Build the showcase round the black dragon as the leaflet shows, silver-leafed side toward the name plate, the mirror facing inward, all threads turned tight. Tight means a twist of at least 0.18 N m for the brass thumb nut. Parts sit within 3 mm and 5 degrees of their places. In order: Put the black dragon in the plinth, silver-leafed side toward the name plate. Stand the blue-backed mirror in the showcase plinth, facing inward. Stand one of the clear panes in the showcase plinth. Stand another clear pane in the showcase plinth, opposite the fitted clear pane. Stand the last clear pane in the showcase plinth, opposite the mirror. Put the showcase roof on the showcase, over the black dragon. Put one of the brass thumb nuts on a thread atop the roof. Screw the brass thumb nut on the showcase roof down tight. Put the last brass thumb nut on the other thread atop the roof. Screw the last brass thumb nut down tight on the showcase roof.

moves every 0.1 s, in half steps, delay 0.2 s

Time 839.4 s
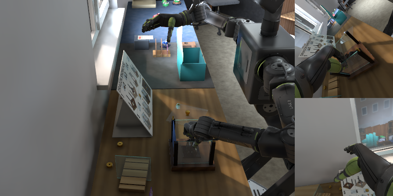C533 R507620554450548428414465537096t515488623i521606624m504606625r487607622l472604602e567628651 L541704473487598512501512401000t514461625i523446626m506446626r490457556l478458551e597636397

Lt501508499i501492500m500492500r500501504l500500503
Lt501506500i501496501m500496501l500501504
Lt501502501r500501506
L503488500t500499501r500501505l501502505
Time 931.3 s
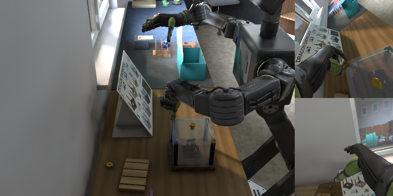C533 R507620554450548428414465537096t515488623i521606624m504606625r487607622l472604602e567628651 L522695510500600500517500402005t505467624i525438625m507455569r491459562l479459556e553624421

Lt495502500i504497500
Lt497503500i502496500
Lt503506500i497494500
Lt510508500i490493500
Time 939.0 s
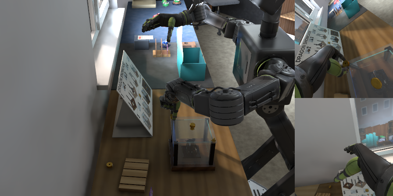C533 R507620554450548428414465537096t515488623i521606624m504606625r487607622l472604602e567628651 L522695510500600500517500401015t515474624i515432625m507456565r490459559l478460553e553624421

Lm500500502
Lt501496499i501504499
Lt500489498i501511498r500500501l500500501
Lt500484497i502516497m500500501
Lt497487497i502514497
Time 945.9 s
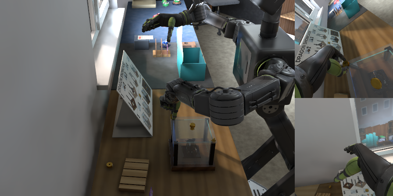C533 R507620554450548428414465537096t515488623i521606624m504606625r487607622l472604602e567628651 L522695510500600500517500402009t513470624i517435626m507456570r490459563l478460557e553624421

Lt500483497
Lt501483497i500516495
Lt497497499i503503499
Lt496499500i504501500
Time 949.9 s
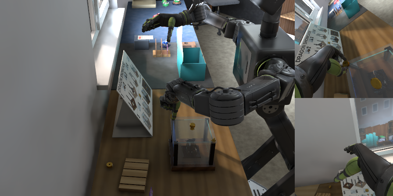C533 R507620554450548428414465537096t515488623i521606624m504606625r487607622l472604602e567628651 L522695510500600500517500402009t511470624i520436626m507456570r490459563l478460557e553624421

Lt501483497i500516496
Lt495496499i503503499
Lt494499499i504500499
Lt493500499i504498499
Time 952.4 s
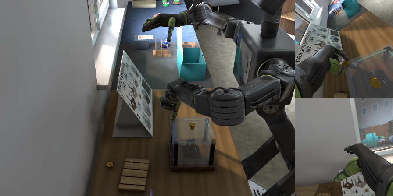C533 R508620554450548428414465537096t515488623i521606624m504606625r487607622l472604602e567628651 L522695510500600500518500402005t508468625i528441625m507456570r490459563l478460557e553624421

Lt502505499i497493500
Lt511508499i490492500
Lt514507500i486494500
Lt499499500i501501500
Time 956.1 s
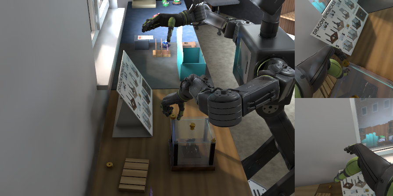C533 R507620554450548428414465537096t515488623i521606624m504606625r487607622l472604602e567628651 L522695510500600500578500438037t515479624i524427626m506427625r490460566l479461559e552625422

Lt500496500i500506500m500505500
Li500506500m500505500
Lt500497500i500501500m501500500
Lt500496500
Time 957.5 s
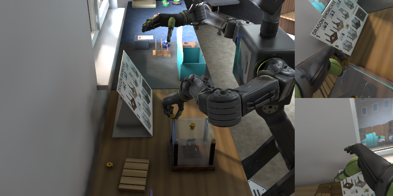C533 R507620554450548428414465537096t515488623i521606624m504606625r487607622l472604602e567628651 L523696511500600500578500438017t515468624i524437625m506435625r490460562l479461555e552625422

Lr500499497l500499498
hold
L501498499499510501500e501488499
L501498499500522500500r500499499l500499499
L501500499500528500500
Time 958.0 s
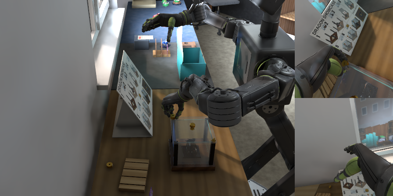C533 R507620554450548428414465537096t515488623i521606624m504606625r487607622l472604602e567628651 L523695511500600500577500436017t515468624i524437625m506435625r490459557l479460552e552625422

L500500497500528500500
L501500499500528500500t500476490i498514495m500512495r499499499l500499499
L501500499500528500500t498480493i498513496m500510497
L503500497500528500500t497477491i498514495m500511496r499499499
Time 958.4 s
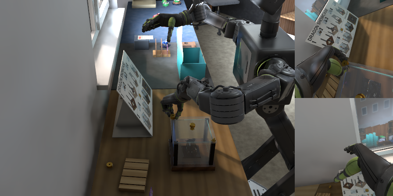C533 R507620554450548428414465537096t515488623i521606624m504606625r487607622l472604602e567628651 L523696510500600500564500423016t518468624i523437625m506436624r490459557l478459551e553623422

L501500499500526500500t497474489i498516494m500512495r500499499e500484503
L501500499500520500500t496473489m500513495
L501500499500514500500r500499500
L503500500500510500500t495473489
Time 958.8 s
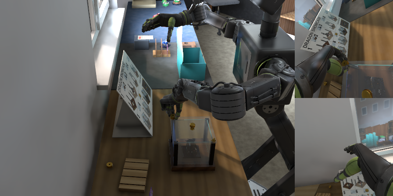C533 R507620554450548428414465537096t515488623i521606624m504606625r487607622l472604602e567628651 L522696510500600500547500412016t520468624i524438625m506436625r490458556l478458551e554620422

L503500500500510500500t494473489
L501500499500510500500
L501498499500510500500
L503498500500510500500
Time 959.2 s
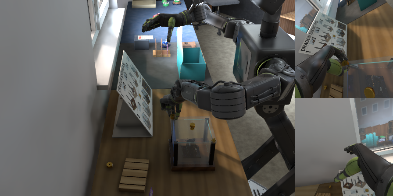C533 R507620554450548428414465537096t515488623i521606624m504606625r487607622l472604602e567628651 L522696510500600500540500408015t519467624i524438625m506436625r490457556l478458551e554619422

L503500500500510500500t493473488e499496501
L501498499500498500500
hold
Lt492473488i497515495m500513494
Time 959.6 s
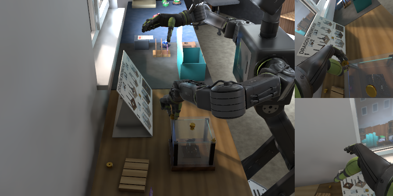C533 R507620554450548428414465537096t515488623i521606624m504606625r487607622l472604602e567629651 L522696510500600500537500407015t519467624i524438625m506436625r490457556l478458551e554618422

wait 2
Lt495483494i498510497m500509497
L501496499t498496499i500502499m500502499
Lt500502500i500499500m500499500
Lt500503500i500497500m500497500
Lt499507500i500494500m500494500r500501501l500500501
Lt497510500i499490499m500490500r500502504l500502504
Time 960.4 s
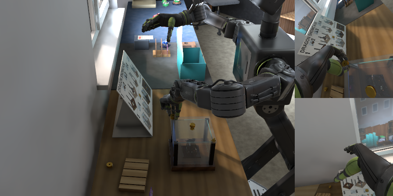C533 R507620554450548428414465537096t515488623i521606624m504606625r487607622l472604602e567629651 L522695510500600500538500407019t520469624i525436626m506434625r490457556l478458551e554618422

Lt497508500i499493500m500494500r500501503l500501503
Lt497504500m500499500r500501506l501501504
L503492500r500501505l500500503
L503478500i500501500r500500504l501502504
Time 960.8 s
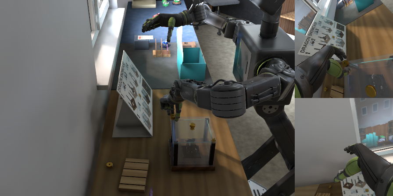C533 R507620554450548428414465537096t515488623i521606624m504606625r487607622l472604602e567628651 L522695510500600500538500407038t517479624i524427625m506426625r490459559l478459554e554618422

L503460500r500500502
L503446500r500500502l501501503
L503448500
L503468500
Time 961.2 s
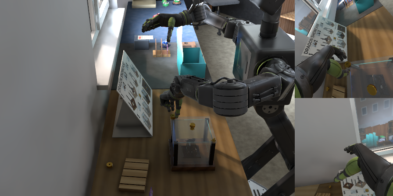C533 R507620554450548428414465537096t515488623i521606624m504606625r487607622l472604602e567628651 L522689510500600500538500407037t516479624i524427626m506427625r490459564l479461558e555616422

hold
hold
hold
hold
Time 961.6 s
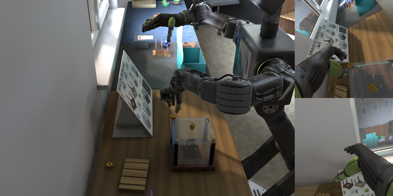C533 R507620554450548428414465537096t515488623i521606624m504606625r487607622l472604602e567629651 L523684510500600500538500407037t516479624i524427626m506427625r490459566l479461560e557614421

hold
L500500500
hold
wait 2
Li500499500
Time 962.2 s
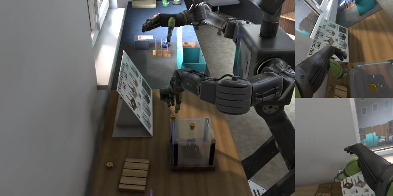C533 R507620554450548428414465537096t515488623i521606624m504606625r487607622l472604602e567628651 L522684510500600500538500407037t516479624i524427626m506427625r490459566l479461560e556614421

Lt499506501i499492501m500507497
Lt499517502i496481502m499521482
Lt500526500i494475500m500525466
Lt500526498i494477497m501519459
Li495487496m501508473
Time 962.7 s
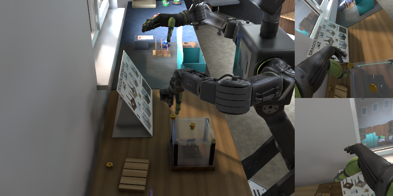C533 R507620554450548428414465537096t515488623i521606624m504606625r487607622l472604602e567628651 L522684510500600500538500407052t515496626i520408627m505449605r490459566l479461560e556614421

Lt500508498m500502485
Lm500500493
hold
hold
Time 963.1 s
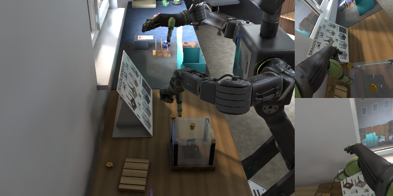C533 R507620554450548428414465537096t515488623i521606624m504606625r487607622l472604602e567628651 L522684510500600500538500407069t515512623i515399625m506456577r490459566l479461560e556614421

L480500486494498500500t500496501i500501500
L457504473489496500500t500483501i500511500
L435508464486494500500t500484501
L422514457484490499500t500487500i500507499
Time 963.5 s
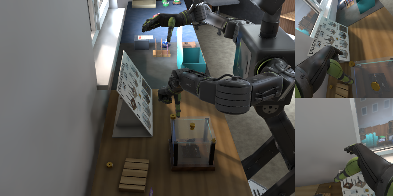C533 R507620554450548428414465537096t515488623i521606624m504606625r487607622l472604602e567628651 L517685507500600496539496408061t515506624i515404627m506456574r490459566l479461560e556614421

L418524456489486500500t500488500i500509499e481508518
L418534459494480503500t500487500i500512500e479512519
L420546463500474503500t500494500i500512500
L424552467506470503500t500497500i500505500
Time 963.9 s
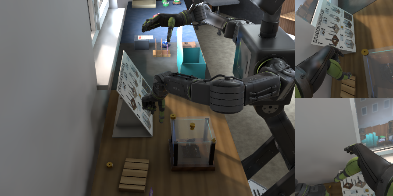C533 R507620554450548428414465537096t515488623i521606624m504606625r487607622l472604602e567628651 L499690497502599487549488414036t515488624i515418625m506456574r490459566l479461560e552616425

L424556467507468504500t500498500i500503500
L424556470506468505500
L423556471507468504500i500503500e474536528
L423556471507468504500t501490499i501512498m500500498r500500498l500500498
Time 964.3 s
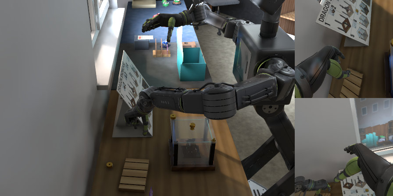C533 R507620554450548428414465537096t515488623i521606624m504606625r487607622l472604602e567628651 L485701491502600491565492425029t515484624i515424625m506456574r490459566l479461560e549623427

L424556470506468505500t500496500i500504500m500501500r500501500l500500499
L424556470506470505500t500501500i500496500m500500501l500500501
L427556470507472504500i499493501l500500501
L434560471507474504500r500500501
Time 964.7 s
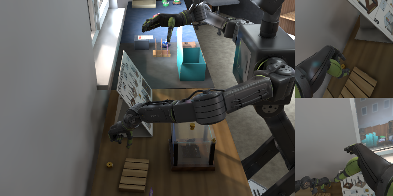C533 R507620554450548428414465537096t515488623i521606624m504606625r487607622l472604602e567628651 L468714484502600496581496442020t515478624i516430625m506457573r490460565l478461559e543632433

L454554476504484504500
L474544481
L491524489
hold
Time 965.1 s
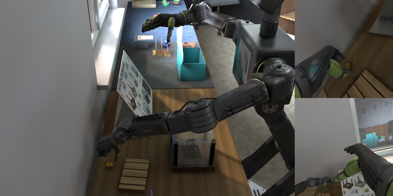C533 R507620554450548428414465537096t515488623i521606624m504606625r487607622l472604602e567628651 L455727477501600500589499454027t515482624i515424626m506456574r490460566l478461560e540645441

hold
hold
L503498500
hold
L503500500
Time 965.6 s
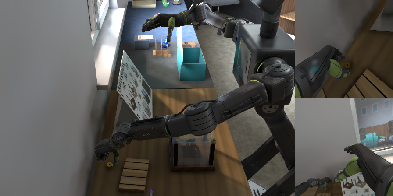C533 R507620554450548428414465537096t515488623i521606624m504606625r487607622l472604602e567628651 L454729477500600500589500454027t515482624i515424626m506456574r490460566l478461560e540649442

L503504500
L504506498
L504508498
L503508500
L503508500
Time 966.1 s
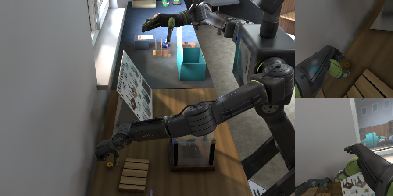C533 R507620554450548428414465537096t515488623i521606624m504606625r487607622l472604602e567628651 L454730477500600500589500454027t515482624i515424626m506456574r490460566l478461560e540650443

L503508500
L503508500
L503506500
L503506500
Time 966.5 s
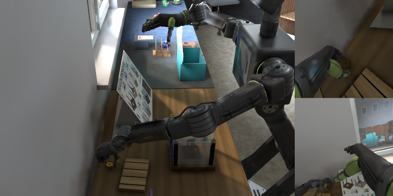C533 R507620554450548428414465537096t515488623i521606624m504606625r487607622l472604602e567628651 L455733476500600500589500454027t515482624i515424626m506456574r490460566l478461560e540652444

L503508500e496504510
L503508500
L503508500500498500500
L504496498500500500500
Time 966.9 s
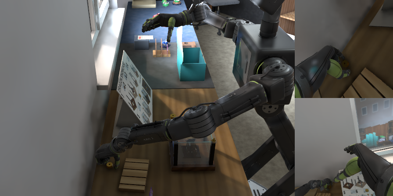C533 R507620554450548428414465537096t515488623i521606624m504606625r487607622l472604602e567628651 L455735476500600500589500454027t515482624i515424626m506456574r490460566l478461560e540653445

L504496498i500498500
hold
hold
hold
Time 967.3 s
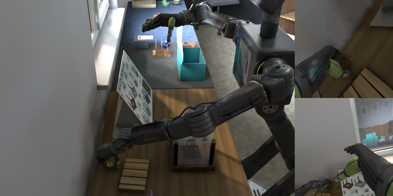C533 R507620554450548428414465537096t515488623i521606624m504606625r487607622l472604602e567628651 L454735476500600500589500454027t515482624i515424625m506456574r490460566l478461560e540653445

hold
L506496500500498500500t500495500i500505500
L508494500
Lt500495500i500505500
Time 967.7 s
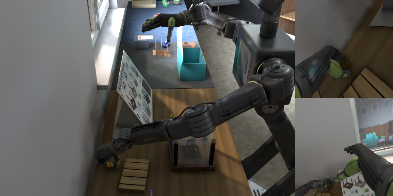C533 R507620554450548428414465537096t515488623i521606624m504606625r487607622l472604602e567628651 L454735476500600500589500454027t515482624i515424625m506456574r490460566l478461560e540653445

Lt500496500i500505500
Lt500496500i500505500
Li500505500
Lt500496500i500505500
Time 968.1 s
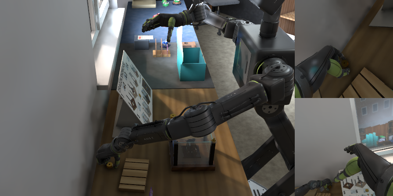C533 R507620554450548428414465537096t515488623i521606624m504606625r487607622l472604602e567628651 L455734476500600500589500455019t515477624i515430625m506456574r490460566l478461560e540652444

Lt500496500i500505500
Lt500496500i500505500
Lt500498499i500503499
Lt501494499i501507498m500500498r500499498l501500499
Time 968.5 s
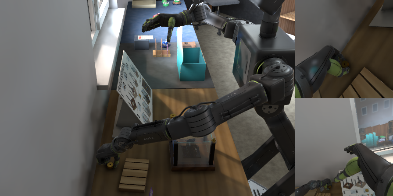C533 R507620554450548428414465537096t515488623i521606624m504606625r487607622l472604602e567628651 L455734476500600500589500455012t515473624i515435626m506456574r490460566l478461560e540652444

Lt501490497i502511496m500500497r500500497l501500497
Lt501489497m500500497r500500497
Lt501488497i501511497m500500497r500500497l501500497
Lm500500497r500500497
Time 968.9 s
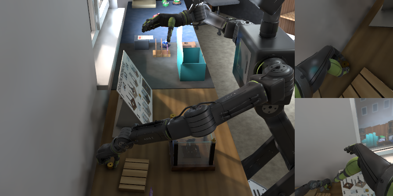C533 R507620554450548428414465537096t515488623i521606624m504606625r487607622l472604602e567628651 L455734476500600500589500455011t515472624i516437625m506456572r490460564l479461558e540652444

Lm500500497r500500497l501499498
L504496501m500500497r500500497l500500498
L504494501
Lm500500497r500499497l500500498
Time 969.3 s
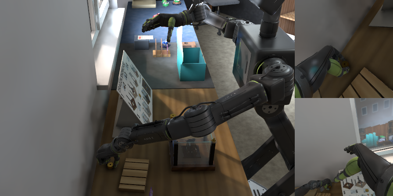C533 R507620554450548428414465537096t515488623i521606624m504606625r487607622l472604602e567628651 L455734477500600500589500455011t515472624i515437625m506456568r490460560l479461554e540652444

hold
Lm500500497l500499498
hold
L503490500t500488497m500499498r499499499l500499499
L503478500
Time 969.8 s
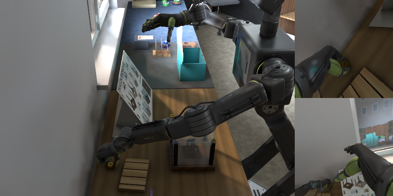C533 R507620554450548428414465537096t515488623i521606624m504606625r487607622l472604602e567628651 L455734477500600500589500455011t515472624i515437625m506456565r490459557l479460552e540651443

L510456498500506500500
L523430496500514500500r500498499l500499499
L538422495500522500500
L552436494500530500500
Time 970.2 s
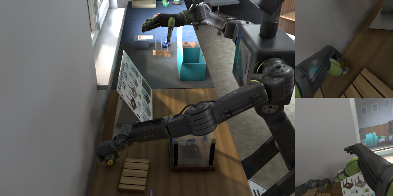C533 R507620554450548428414465537096t515488623i521606624m504606625r487607622l472604602e567628651 L456728477500600500588500452011t515472624i515437625m506455563r490458556l478459551e541645438

L559450495500536500500
L559452495500538500500e531486455
L559452495501538499500e527484462
L561452497501538499500
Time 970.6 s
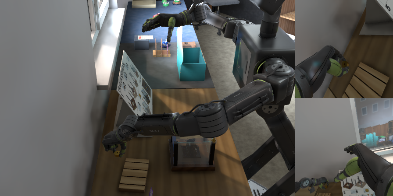C533 R507620554450548428414465537096t515488623i521606624m504606625r487607622l472604602e567628651 L466716476500600500577500436011t515472624i515437625m506455563r490457556l478458550e546641429

L561454497500538500500
L559452495500540500500
L559452495501538499500
L559454495501538499500
